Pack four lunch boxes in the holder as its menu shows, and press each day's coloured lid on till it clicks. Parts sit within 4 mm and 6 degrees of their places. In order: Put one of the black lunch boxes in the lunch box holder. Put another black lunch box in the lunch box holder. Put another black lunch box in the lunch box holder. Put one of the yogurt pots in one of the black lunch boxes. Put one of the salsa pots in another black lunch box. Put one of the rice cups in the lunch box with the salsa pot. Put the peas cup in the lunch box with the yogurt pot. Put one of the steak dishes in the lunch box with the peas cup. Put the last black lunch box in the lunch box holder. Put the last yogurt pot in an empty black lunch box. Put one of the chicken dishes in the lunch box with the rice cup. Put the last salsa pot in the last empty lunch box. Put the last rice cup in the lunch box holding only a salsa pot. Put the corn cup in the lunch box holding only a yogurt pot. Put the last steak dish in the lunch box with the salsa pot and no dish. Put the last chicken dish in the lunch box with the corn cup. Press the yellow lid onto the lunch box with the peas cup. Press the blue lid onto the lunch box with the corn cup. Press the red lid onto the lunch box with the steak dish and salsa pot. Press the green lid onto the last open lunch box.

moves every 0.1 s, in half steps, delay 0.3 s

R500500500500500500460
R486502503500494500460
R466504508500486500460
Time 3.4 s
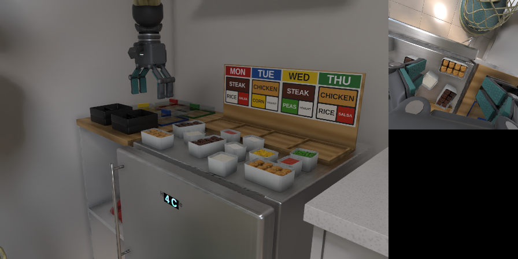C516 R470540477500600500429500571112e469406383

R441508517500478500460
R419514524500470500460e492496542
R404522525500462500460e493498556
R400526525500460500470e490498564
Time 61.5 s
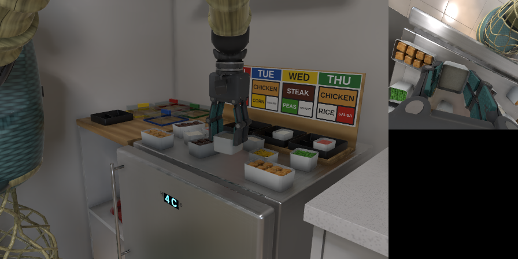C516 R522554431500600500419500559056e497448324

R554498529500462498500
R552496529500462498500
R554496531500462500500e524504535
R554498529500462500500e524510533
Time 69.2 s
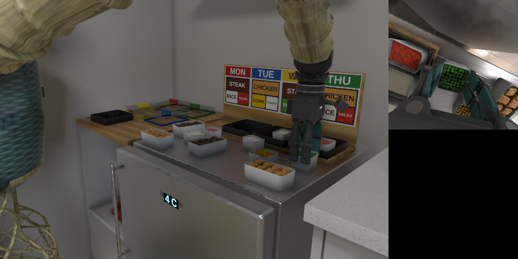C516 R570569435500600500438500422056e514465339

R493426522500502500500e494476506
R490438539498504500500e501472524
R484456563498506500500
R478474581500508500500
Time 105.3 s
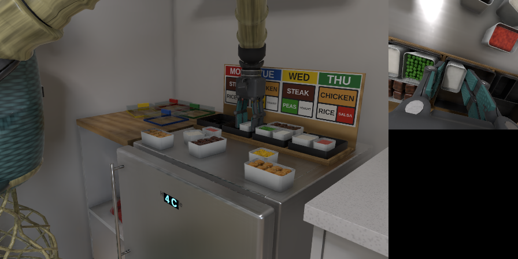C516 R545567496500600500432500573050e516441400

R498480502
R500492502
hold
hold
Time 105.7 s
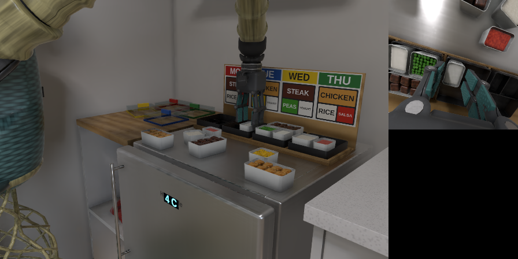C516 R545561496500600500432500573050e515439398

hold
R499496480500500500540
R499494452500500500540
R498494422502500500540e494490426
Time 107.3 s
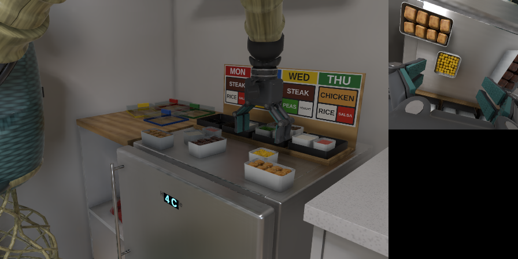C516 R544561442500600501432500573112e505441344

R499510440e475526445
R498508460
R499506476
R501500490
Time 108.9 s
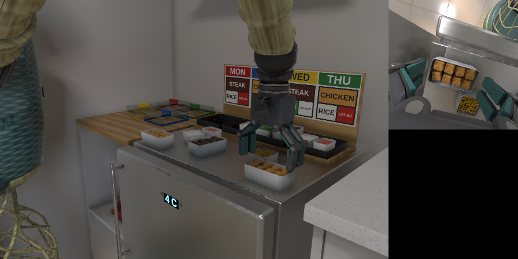C516 R543566413500600500433500574112e494450319

R500516500
R498508502
hold
hold
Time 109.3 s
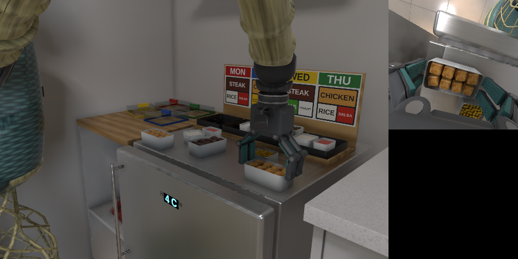C516 R543571414500600500433500574112e497452321

R500498500
hold
hold
R498498502500500500489
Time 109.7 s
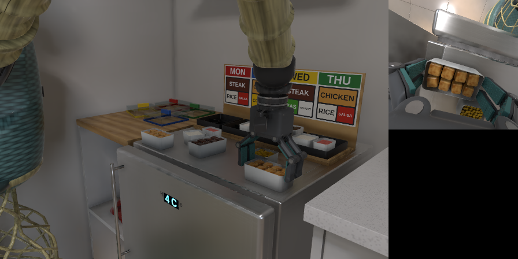C516 R542572414500600500433500574112e497452321

hold
hold
R500500500
hold
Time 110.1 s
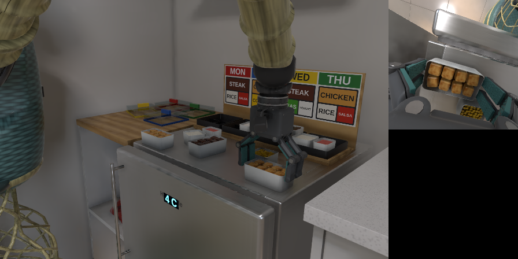C516 R543572414500600500433500574108e497452321

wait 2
R498484502
R498466502
R500442502e481488485
R504428506e479484485
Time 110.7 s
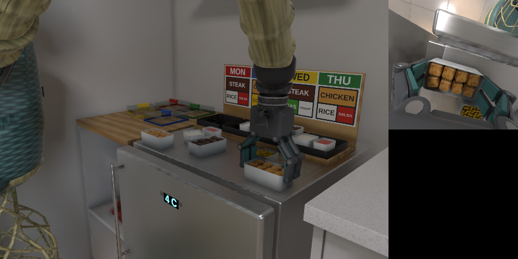C516 R543572414500600500433500574103e497452321

R521430523e495476512
R542442544e516468545
R561466563e534468574
R572484576e547476593
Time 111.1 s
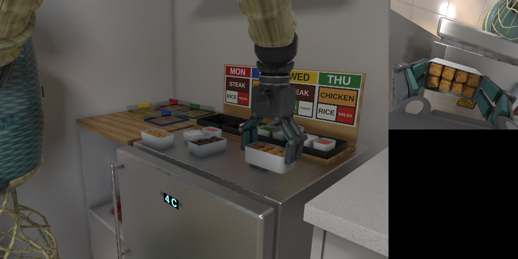C516 R543560415500600500433500574103e493449319

R576492580e551484599
R576494580e547492597
R576496580e543500595
R576498580e541506594
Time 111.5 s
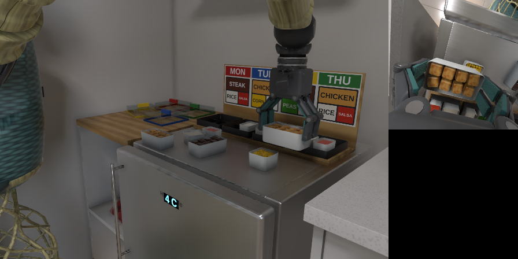C516 R557553429499600500432500574103e500443333

R578500582e541512596
R576504578e539520592
R572508574e535524588
R566510568e530526582
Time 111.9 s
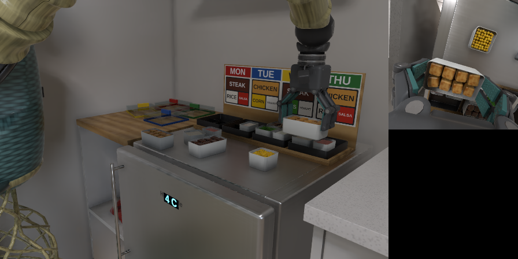C516 R574553446499600500433500574103e510443355

R555508557e522524567
R540508542
R525510523
R513512511
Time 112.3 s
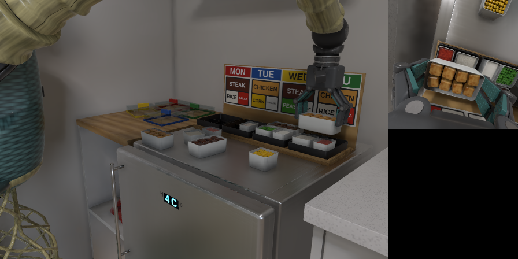C516 R589555461499600500432499574103e518448374

R506508504
R502502502
hold
hold
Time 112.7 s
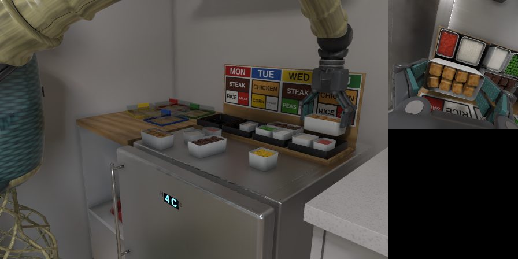C516 R594558466499600500432500574103e521452383

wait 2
R498502502500498500500
R498508502
R500522502
R500534502
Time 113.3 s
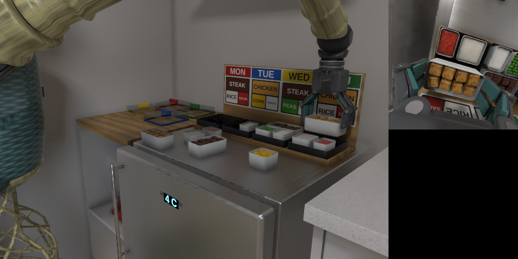C516 R594558466500600500432500574103e521452383

R500540502
R498536500
R498524500e506516498
R498516500
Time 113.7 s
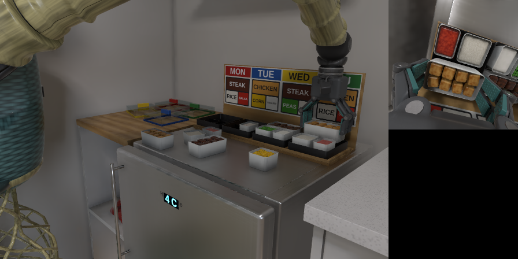C516 R594564466500600500432500573103e522454384

R500508500
hold
hold
R498498500
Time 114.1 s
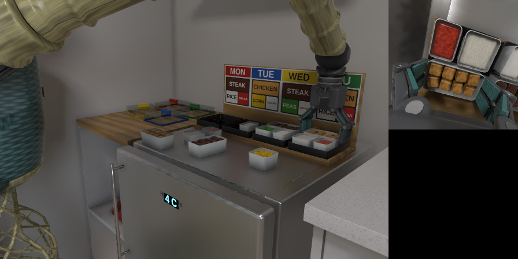C516 R594570466500600500432500573103e524457385

R498500500500500500509
hold
hold
hold
hold
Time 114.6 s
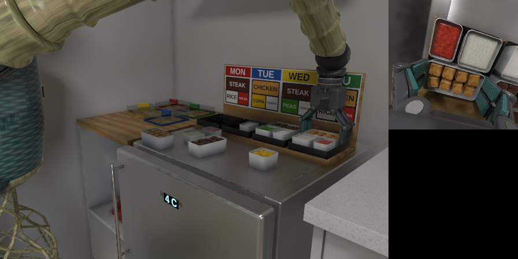C516 R594570466500600500432500573106e524457385

hold
R500482500
R494464502
R471450508
R445448517
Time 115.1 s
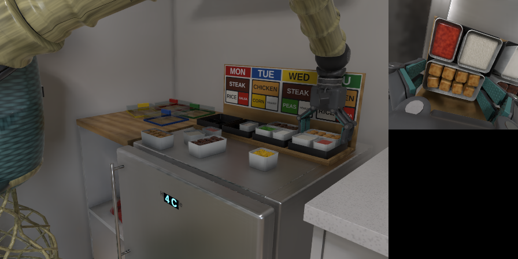C516 R594570466500600500432500573112e524457385

R420464526e479456487
R404484531e480462493
R398498532500502500500e482464499
R394500532e482464505
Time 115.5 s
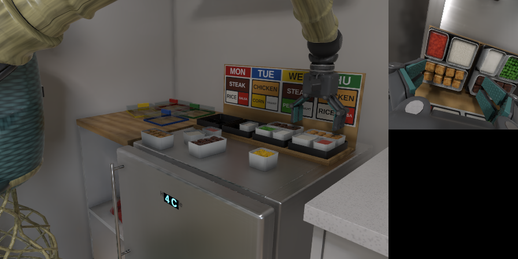C516 R587560469500600500432500573112e521450383

R394500532e481464511
R392500534e481466517
R394500534e483468521
R396502532500502502500e483468525
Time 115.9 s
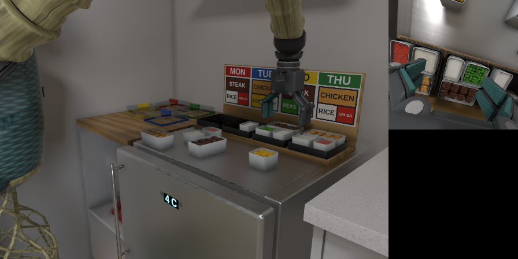C516 R565559475501600500433500574112e516442382

R396502532e482468529
R398502532e482470533
R402504531e482474537
R410506527500502502500e484478537
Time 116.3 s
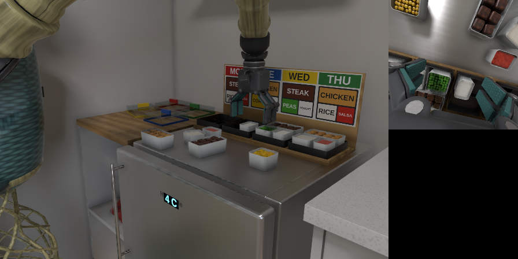C516 R542559483501600500433501575112e512434387

R427506522e486482531
R443506517e490488528
R461506512
R477504509
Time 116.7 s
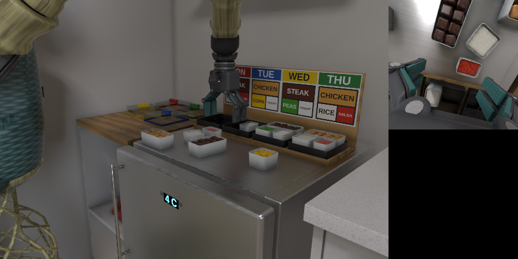C516 R522560489501600500434501575112e508427395

R490502505
R496500502
R498500500
hold
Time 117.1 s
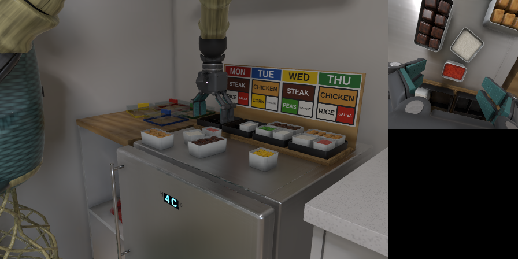C516 R515561491500600500434500575112e506425400

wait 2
R500500502500500500460
R500504502500502500460
R500508502500502500460
R500514500500500500474
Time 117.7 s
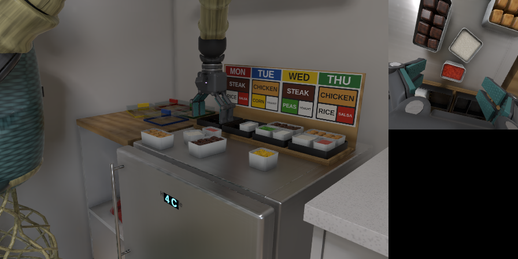C516 R515562492500600500434500575112e506425400

R500520500
R498524500
R498524500
R500522500e508512508
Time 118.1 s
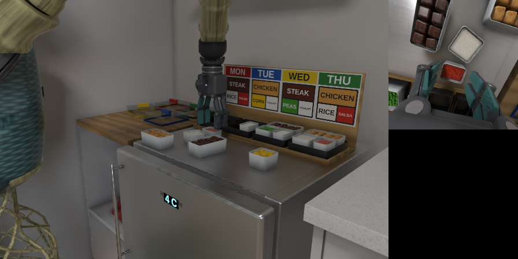C516 R515564492500600500434500575066e507426402

R500516500e506510504
R500510500e504506504
Re502502502
hold
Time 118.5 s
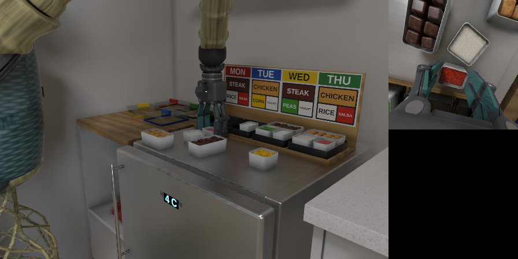C516 R515569492500600500434500575066e508428404

hold
hold
R500500500500500500488
hold
hold
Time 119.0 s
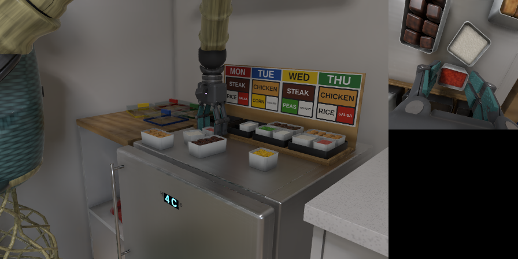C516 R515570492500600500434500575066e508429405

hold
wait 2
R498482502
R498462502
R498440500e486476469
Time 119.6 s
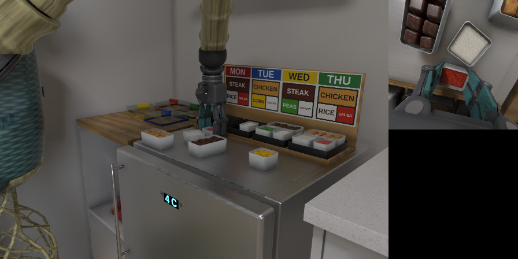C516 R515570492500600500434500575056e508429405

R500430502500496500500e486478463
R504436508500484500500e490486469
R505452516500474500500e499500480
R507472520500466500500e508510492
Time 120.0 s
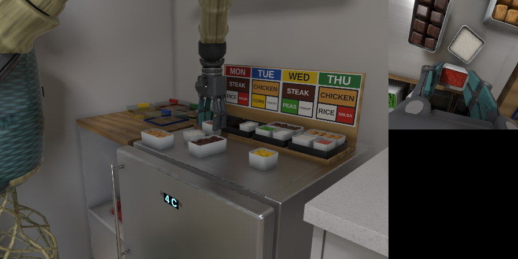C516 R514563492500600500434500575056e506425401

R507486522500464500500e512516505
R507494522500464500500e516522505
R507500522500462500500e518524507
R507502522500462500500e516522509
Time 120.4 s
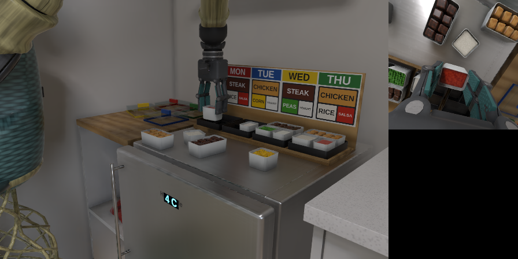C516 R515552495500600500422500563056e506424396

R507502522500464500500e513522511
R505502522500464498500e513522511
R507502522500464498500
R507504522500462500500
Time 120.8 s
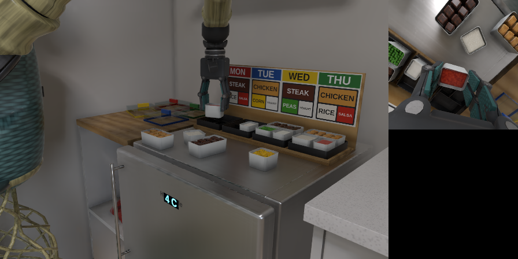C516 R517552499500600500408500539056e509429398

R507504522500462500500
R507502522500464500500
R505502522500464500500e514524509
R507504522500464500500e516526509
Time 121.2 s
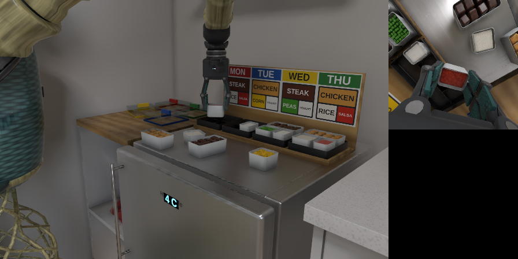C516 R518552503500600500401500516056e512433400

R507506522502464500500e513524511
R507506522502462498500e511522513
R507506522500462498500
R507506522500464500500
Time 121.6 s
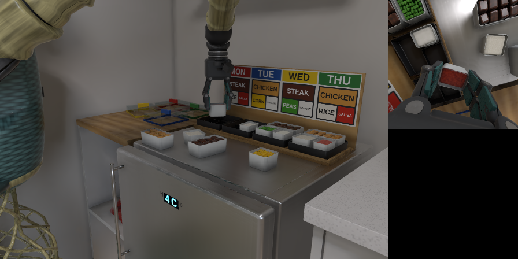C516 R520553509500600500401500485056e515438403

R507506522500464500500
R505506520500466500500
R505506518500468500500e509522513
R503510516500474500500e509522511
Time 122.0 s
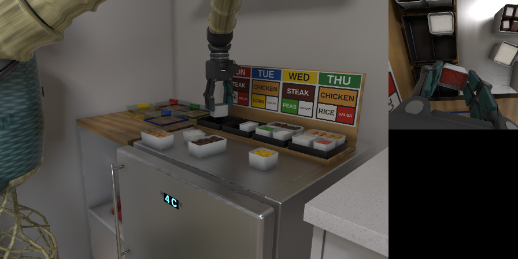C516 R522555514500600500409500458056e517443406

R503512512500480500500e508518508
R502510508500486498500
R500510504500492498500
R500506502500496500500
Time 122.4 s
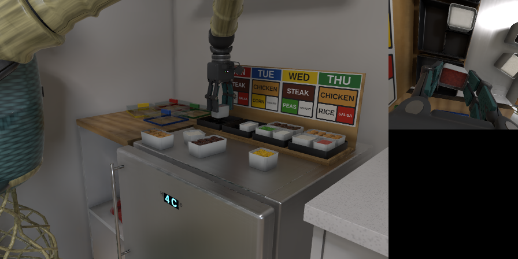C516 R523556518500600500422500438056e519447409

hold
hold
hold
hold
